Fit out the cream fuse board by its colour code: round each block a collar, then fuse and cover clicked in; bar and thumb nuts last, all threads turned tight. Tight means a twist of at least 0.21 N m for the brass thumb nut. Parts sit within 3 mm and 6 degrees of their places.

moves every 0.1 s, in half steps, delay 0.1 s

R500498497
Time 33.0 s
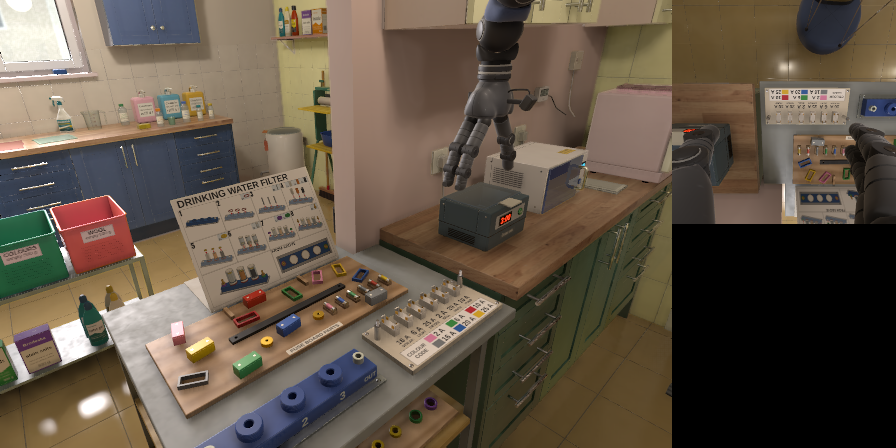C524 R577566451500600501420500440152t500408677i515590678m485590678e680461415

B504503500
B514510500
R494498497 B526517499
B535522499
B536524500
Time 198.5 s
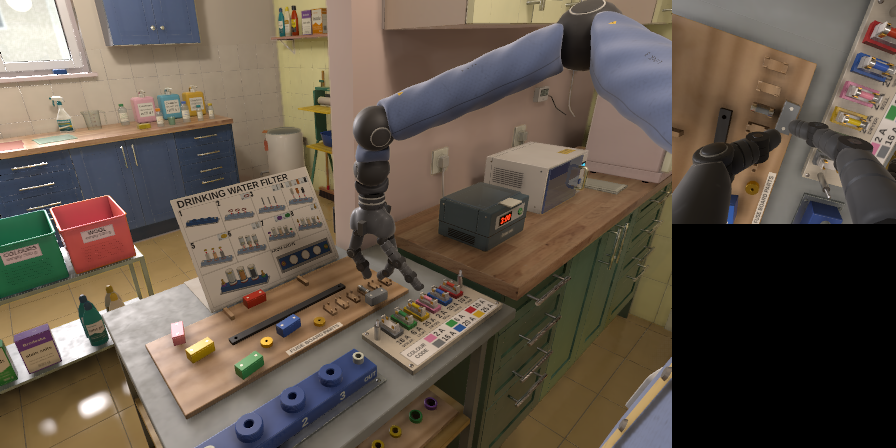C524 R520632461500600499585500447064t500485676i515515678m485629653e620504454

R483502523500420500500e485520507
R485506522500424500500e486524509
R492518517501438501500
R492524511501456501500
R497518503501478499500
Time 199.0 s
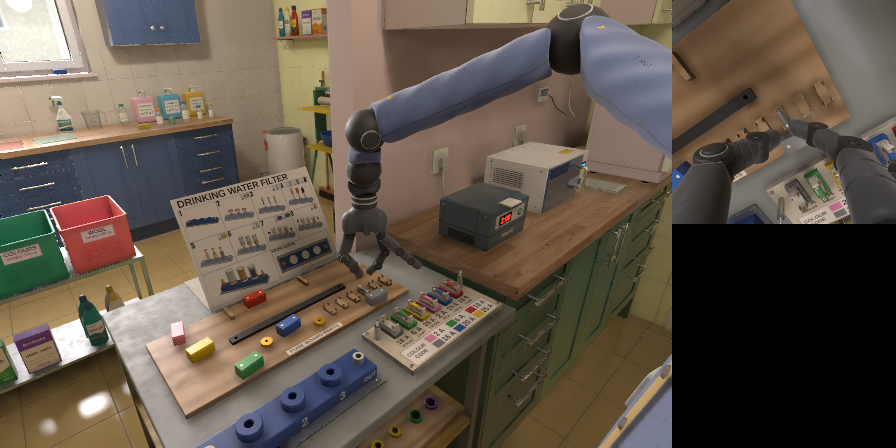C524 R516635467500600500599500510064t500485676i515515678m485629653e616505455

hold
R499496496501500501500
hold
R500498497
R499514499
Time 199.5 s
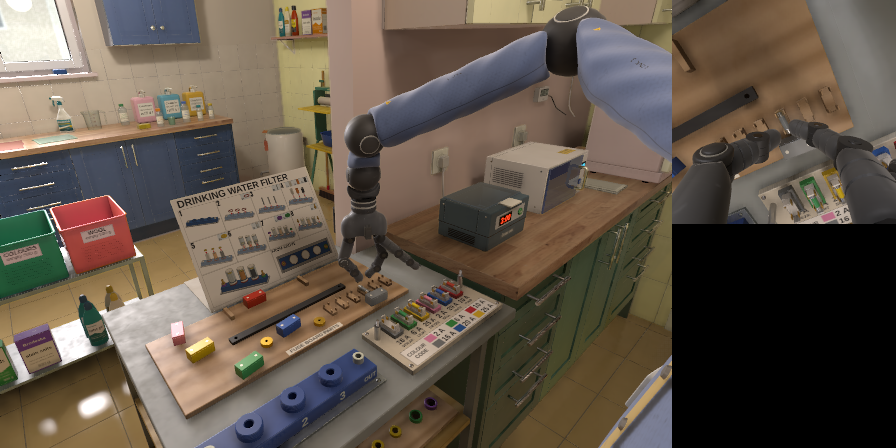C524 R516637468500600500599500516064t500485676i515515678m485629653e614506455

R497528497e497536511
R499534496500498500500e503556517
R500532497e503548514
R500526497
R499516496
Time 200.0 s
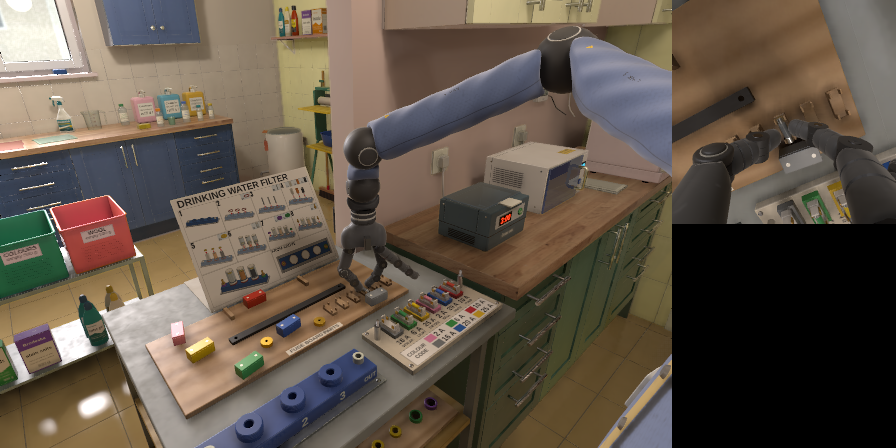C524 R516645468500600500599500517064t500485676i515515678m485629653e614514458

R499506496
hold
R500498497i500500501
hold
Rt500503501i500496500
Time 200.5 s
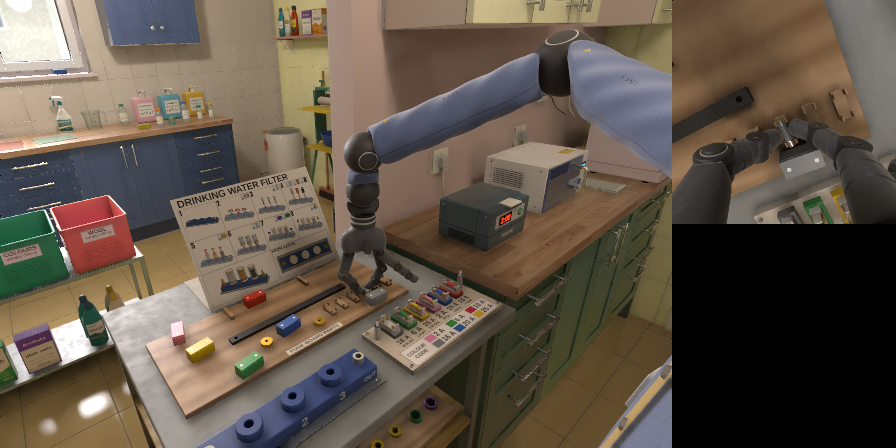C524 R516647468500600500599500517064t500485676i515515678m485629653e614516458

Ri500492497
Ri500493497
hold
Rt500502499
R499498496t500504499
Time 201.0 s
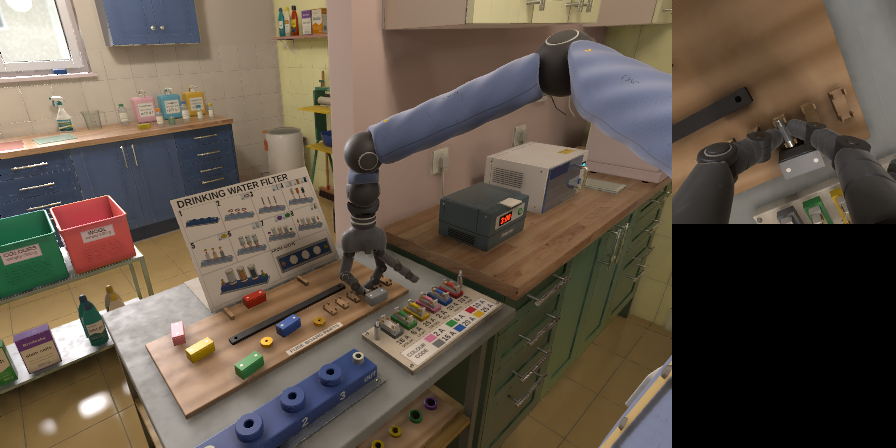C524 R516647468500600500599500517061t500487677i515512677m485629653e614516458

Rt500505498
Rt500505498
hold
hold
R500484497t500502498
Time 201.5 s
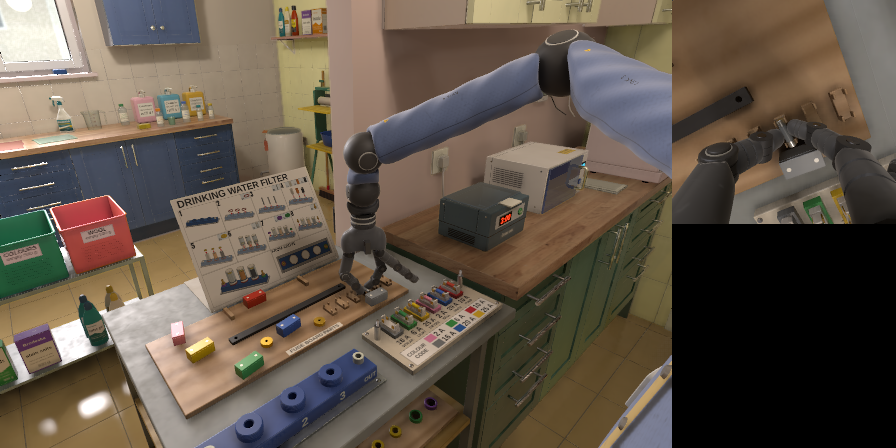C524 R516647468500600500599500517060t500489676i515513677m485629653e614516458

R500468494t500502499
R503446489t500501499
R505432477t500501500
R517438447
R528458416e530478492
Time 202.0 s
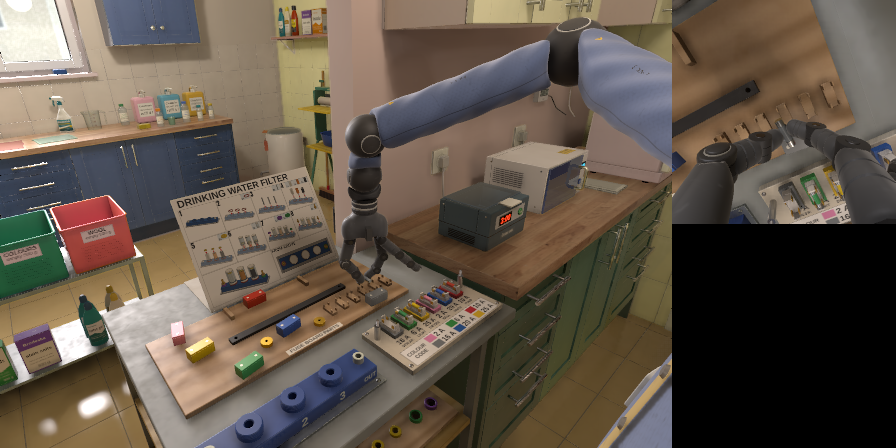C524 R517635464499600500599501517060t500487676i515512677m485629653e617511457

R532478398e527486495
R533492393e521494498
R533500396e517502500
R529506403e510506501
R523516427e500512503
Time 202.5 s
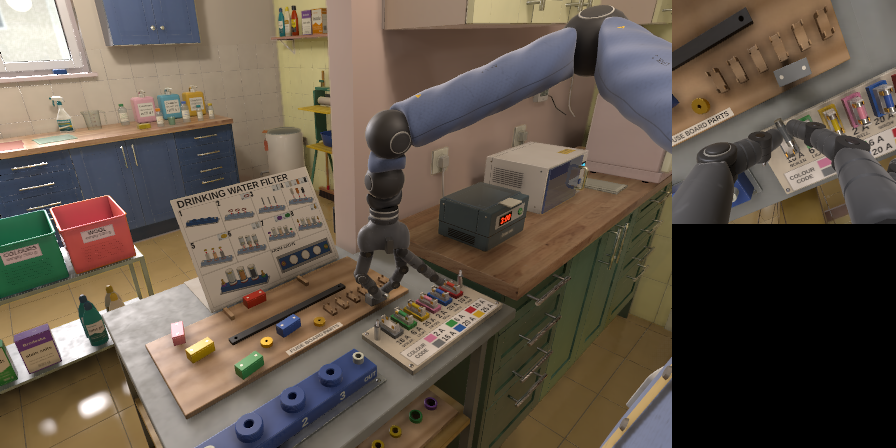C524 R525632438499600501599501517061t500487677i515512677m485629653e624506455

R513522454
R507516476
hold
hold
R499510499494504506500
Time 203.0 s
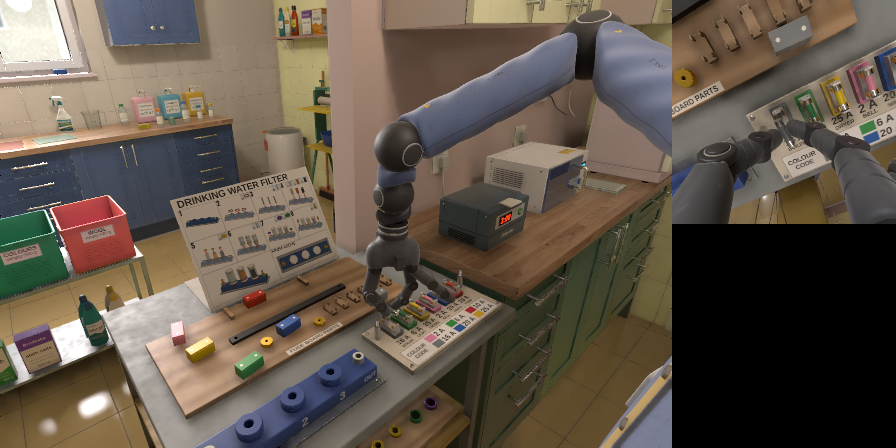C524 R528635430500600500599500517061t500487677i515512677m485629653e624508456

R499520499490508510500
R501522501493506507500
R500516500
R497512497
R499510496
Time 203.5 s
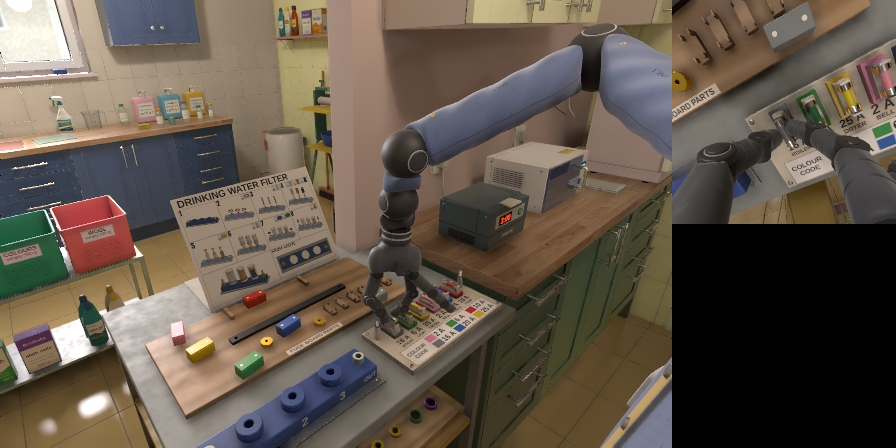C524 R528640430495600496599506513061t500487677i515512677m485629653e629514457

R503506494
R503502494
R501500496
R501500496
R501500496
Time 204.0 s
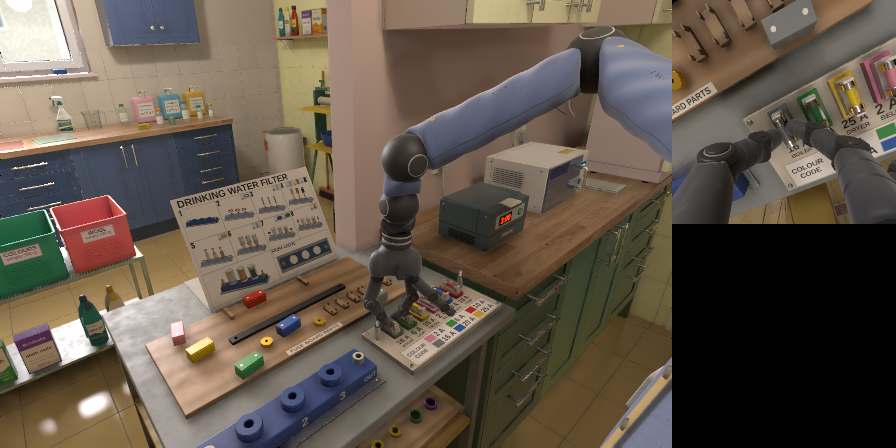C524 R528642430495600496599506513061t500487677i515511677m485629653e628515458

R500500497
hold
hold
Rt500495500i500503500
Rt500496499
hold
